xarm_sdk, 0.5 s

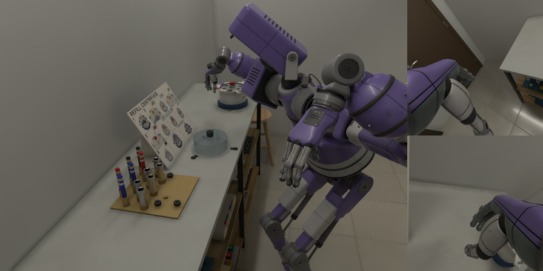R 188 -624 198, 1 -1 -100, 20 -98 1, 36, tips 15 21 124, 24 72 125, 7 72 125, -10 40 66. L 330 400 340, 0 0 -100, -92 -39 0, 96, tips 15 12 123, 21 -106 124, 4 -106 125, -13 -107 122. Base. Camera 695 895 731, -25 -86 -45, -95 31 -7
right.set_servo_cartesian([187.5, -623.6, 198.4, 179.3, -0.2, 11.3])
right.set_gripper_position(318)
right.move_thumb(14.5, 21.2, 124.0)
right.move_index(23.7, 72.0, 125.3)
right.move_middle(6.6, 72.3, 125.4)
right.move_ring(-9.9, 40.1, 65.8)
left.set_servo_cartesian([330.1, 400.0, 340.5, 180.0, 0.0, -67.1])
left.set_gripper_position(850)
left.move_thumb(15.1, 12.0, 123.1)
left.move_index(21.1, -105.7, 124.2)
left.move_middle(4.0, -106.2, 125.3)
left.move_ring(-12.5, -106.9, 121.5)
base.move(0.0, 0.0, 0.0)

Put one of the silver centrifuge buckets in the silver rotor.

right.set_servo_cartesian([274.2, -535.4, 200.5, 179.8, -0.1, 19.2])
right.set_gripper_position(320)
right.move_thumb(14.6, 21.2, 124.0)
right.move_middle(5.8, 73.0, 125.4)
right.move_ring(-10.0, 40.8, 65.6)
left.set_servo_cartesian([330.2, 399.9, 340.4, 180.0, 0.0, -67.1])
base.move(0.1, -0.1, 0.0)
